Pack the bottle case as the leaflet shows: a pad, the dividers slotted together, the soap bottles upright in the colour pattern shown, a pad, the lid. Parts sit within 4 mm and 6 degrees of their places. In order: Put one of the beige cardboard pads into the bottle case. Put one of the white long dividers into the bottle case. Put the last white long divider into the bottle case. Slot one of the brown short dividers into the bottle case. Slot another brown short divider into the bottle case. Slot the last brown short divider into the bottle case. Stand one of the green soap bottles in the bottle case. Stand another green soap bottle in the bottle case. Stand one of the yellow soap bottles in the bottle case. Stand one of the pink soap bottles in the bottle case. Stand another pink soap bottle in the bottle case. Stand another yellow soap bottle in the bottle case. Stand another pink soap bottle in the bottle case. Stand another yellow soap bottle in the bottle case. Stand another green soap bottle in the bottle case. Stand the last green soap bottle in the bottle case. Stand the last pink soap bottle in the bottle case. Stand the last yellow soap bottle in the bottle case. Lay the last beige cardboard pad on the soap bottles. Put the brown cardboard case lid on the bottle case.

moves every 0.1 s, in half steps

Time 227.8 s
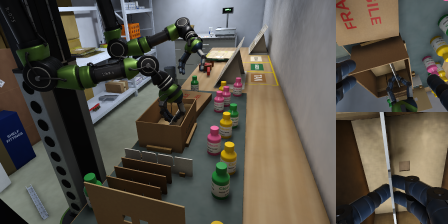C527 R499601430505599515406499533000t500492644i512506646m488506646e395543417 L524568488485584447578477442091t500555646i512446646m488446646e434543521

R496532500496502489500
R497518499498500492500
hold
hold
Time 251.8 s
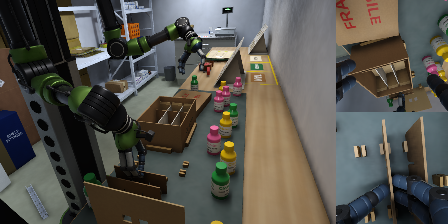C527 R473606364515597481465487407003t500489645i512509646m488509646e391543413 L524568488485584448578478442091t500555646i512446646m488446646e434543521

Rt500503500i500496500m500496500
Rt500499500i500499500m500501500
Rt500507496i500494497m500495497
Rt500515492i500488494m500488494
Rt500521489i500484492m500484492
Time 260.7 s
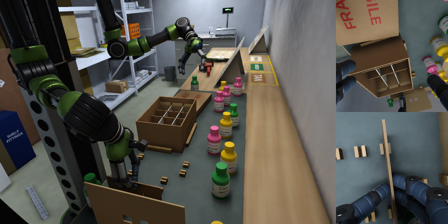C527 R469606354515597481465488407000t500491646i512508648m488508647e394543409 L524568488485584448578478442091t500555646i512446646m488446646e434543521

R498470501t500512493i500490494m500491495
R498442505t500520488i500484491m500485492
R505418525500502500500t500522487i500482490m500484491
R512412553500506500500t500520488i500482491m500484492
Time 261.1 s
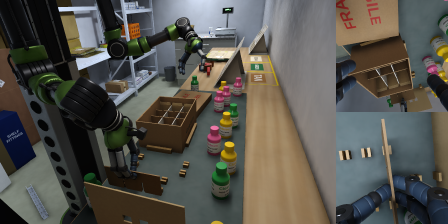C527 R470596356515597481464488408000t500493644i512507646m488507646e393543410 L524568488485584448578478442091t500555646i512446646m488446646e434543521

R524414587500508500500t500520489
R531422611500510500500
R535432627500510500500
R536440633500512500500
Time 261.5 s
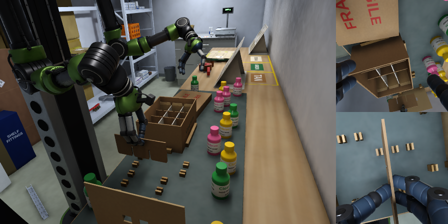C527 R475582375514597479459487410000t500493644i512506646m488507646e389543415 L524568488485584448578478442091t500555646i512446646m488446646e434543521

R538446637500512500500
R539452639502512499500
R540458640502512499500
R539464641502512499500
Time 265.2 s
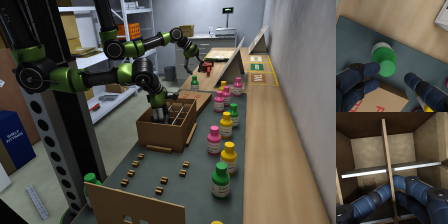C527 R491605425515597481464487407000t500493644i512507646m488507646e390543417 L535588552518598500598482501031t500524645i512477646m488477646e427543522

hold
L499498498
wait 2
L499498498
hold
L497508499
L495526498
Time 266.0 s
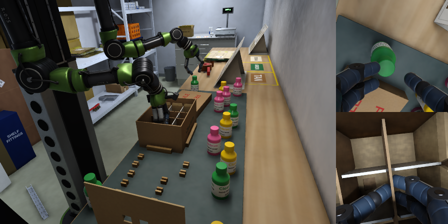C527 R491605425515597481464487407000t500493644i512506646m488507646e390543417 L535589552518598500598482501031t500524645i512477646m488477646e427543522

L493540499
L493546499
L496536500
L497522499500500500500
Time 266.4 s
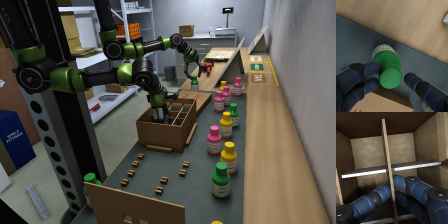C527 R491605425515597481464487407000t500493644i512506646m488507646e390543417 L534596552517598500598483501031t500525645i512477646m488477646e426543522

hold
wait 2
Rt500514493i500486493m500487493 Lt500496500i500504500m500504500
Rt500505498i500495498m500495498
Rt500499500i500501500m500501500 Lt500495500i500504500m500504500
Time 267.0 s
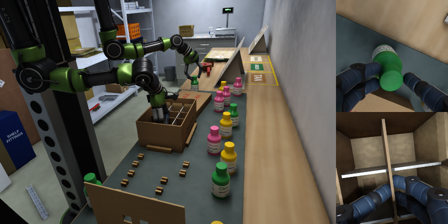C527 R491605425515597481464487407000t500492644i512507646m488507646e390543417 L534597552517598500598483501026t500522645i512479646m488479646e426543522

Rt500498500i500502500m500502500 Lt500495500i500505500m500504500
Rt500497500i500503500m500503500 Lt500501500i500499500m500504500
Rt500496500i500504500m500504500 Lt500499500i500501500m500501500
Rt500486500i500513500m500513500 Lt500493497i500505498m500504498
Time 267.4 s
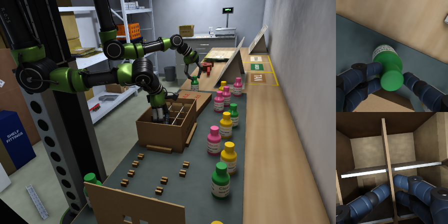C527 R491605425514597481464487407006t500488645i512511646m488511646e390543417 L534597552517598500598483501024t500521646i512479647m488481647e426543522

Ri500514500m500513500 L498498501t500486495i500510497m500508497
Rt500490500i500511500 Lt500488495i500509497
Rt500496501 Lt500490497
R497494499t500498501 L496492498
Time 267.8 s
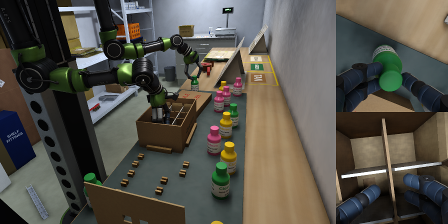C527 R491605425514597481464487407029t500476645i512523647m488522646e390543417 L534597552517599500599483501021t500518644i512480646m488481646e426543522

R497472499 L496466489500504500500i500509497
R497446499 L492438474500510500500
R499426498 L484418440500518500500
R501420493500502500500 L474414405501526502500t500490496i500510497m500509497
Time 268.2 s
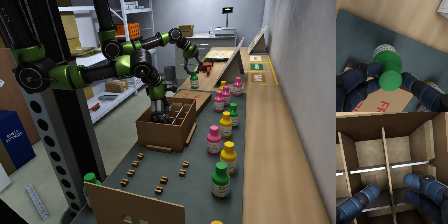C527 R491597425515597481464487407031t500475646i512523647m488523646e390543417 L534589548517599499598483496021t500518645i512480646m488481646e425543521

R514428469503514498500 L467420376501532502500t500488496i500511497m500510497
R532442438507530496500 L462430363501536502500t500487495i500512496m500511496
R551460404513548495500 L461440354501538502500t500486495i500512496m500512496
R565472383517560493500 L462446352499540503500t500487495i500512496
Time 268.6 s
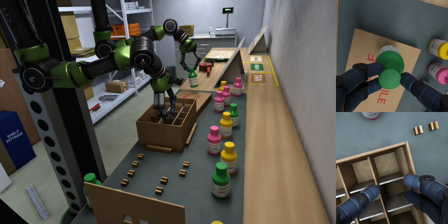C527 R496586417514598483451492413031t500475646i512523647m488523646e394543416 L528576525516599498596484476019t500518644i512481646m488482646e418543520

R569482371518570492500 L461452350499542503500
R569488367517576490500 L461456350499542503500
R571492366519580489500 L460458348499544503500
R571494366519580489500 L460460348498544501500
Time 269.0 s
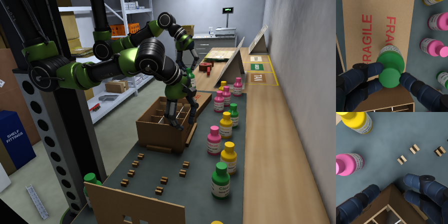C527 R510584391512599490415505448031t500475646i512523647m488523646e404541412 L521567496513599494585486450019t500518644i512481646m488482646e417543521

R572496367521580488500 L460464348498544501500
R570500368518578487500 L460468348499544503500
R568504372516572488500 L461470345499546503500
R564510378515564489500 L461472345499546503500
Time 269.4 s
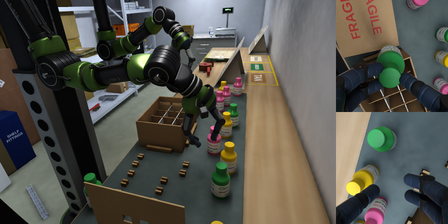C527 R523585368515599496401514493031t500475646i512523647m488523646e416538404 L514562469511599492569487429019t500518644i512481646m488482646e423543521

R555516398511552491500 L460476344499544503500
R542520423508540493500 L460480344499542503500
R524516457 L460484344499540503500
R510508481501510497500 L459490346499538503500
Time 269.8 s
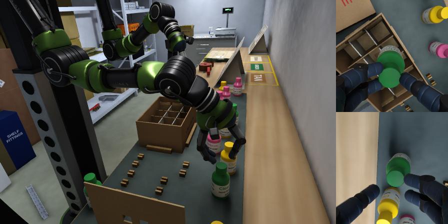C527 R530588355517599498403517515031t500475646i512523647m488523646e425533398 L507559441507599491549488414019t500518644i512481646m488482646e433542513

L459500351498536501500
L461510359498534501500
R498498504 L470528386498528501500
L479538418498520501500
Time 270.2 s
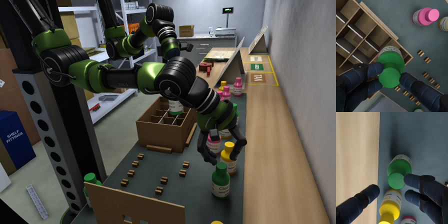C527 R530588355518598498403518516031t500475646i512523647m488523646e425533397 L502561420505599490533489406019t500518644i512481646m488482646e440540502

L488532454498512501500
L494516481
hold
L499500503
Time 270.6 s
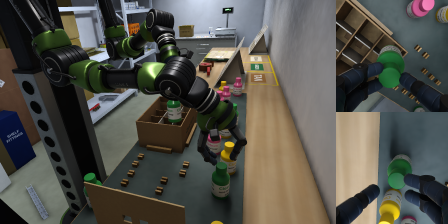C527 R530588355518598498403518516031t500475646i512523647m488523646e425533397 L500565414504599489528489405019t500518644i512481646m488482646e440539500

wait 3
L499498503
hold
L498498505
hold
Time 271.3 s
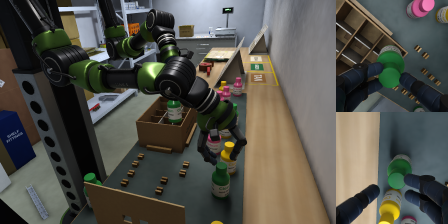C527 R530588355518598498403518516031t500475646i512523647m488523646e425533397 L501565414504599489528489405019t500518644i512481646m488482646e440539500

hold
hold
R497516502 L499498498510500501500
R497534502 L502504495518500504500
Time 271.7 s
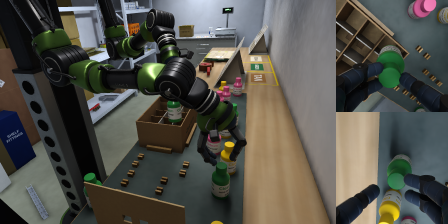C527 R530589355518598498403518516031t500475646i512523647m488523646e425533397 L501565414503600492528491405019t500518644i512481646m488482646e441539500

R497546502498502501500 L502520492520500503500
R498542501 L502538492513500502500
R498528504 L500554496
R498512504500500500500 L501560497
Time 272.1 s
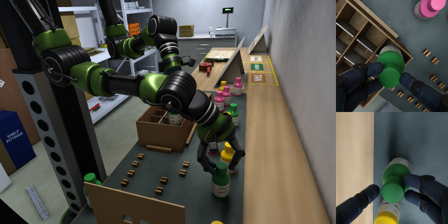C527 R530596355517599497403517516031t500475646i512523647m488523646e426532397 L501573413502600500528499404019t500518644i512481646m488482646e443538496

L498566501
L498570501
L499576503
L499578503498500497500
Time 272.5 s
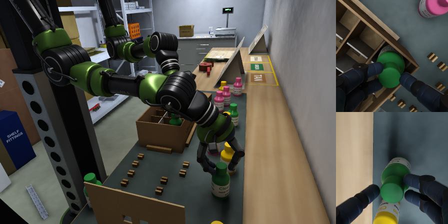C527 R530597355517599497403517516031t500475646i512523647m488523646e426532397 L501586413502600500528499404019t500518644i512481646m488482646e442538497

L498568505
L498552504495500496500
L498530504
hold
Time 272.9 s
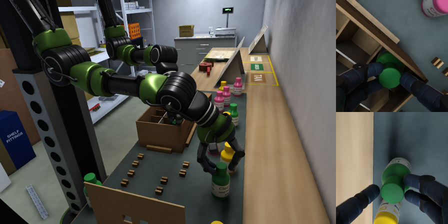C527 R530597355517599497403517516031t500475646i512523647m488523646e426532397 L502594413504600498528497404019t500518644i512481646m488482646e440539499

hold
hold
hold
hold
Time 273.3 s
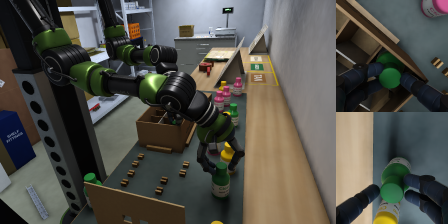C527 R530597355517599497403517516031t500475646i512523647m488523646e426532397 L502594413504600497528496404019t500518644i512481646m488482646e440539499

hold
R499496503
hold
hold
R499498503
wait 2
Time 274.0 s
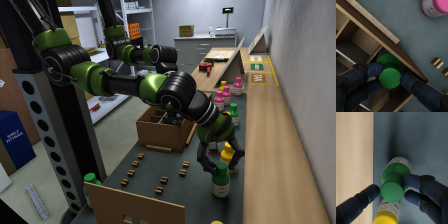C527 R530596355517599497403517516031t500475646i512523647m488523646e426532397 L502594413504600497528496404019t500518644i512482646m488482646e440539499

L498502504
L496498505499500498500
L498496504
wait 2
Rt500504500i500496500m500497500 Lt500490497i500509497m500508497
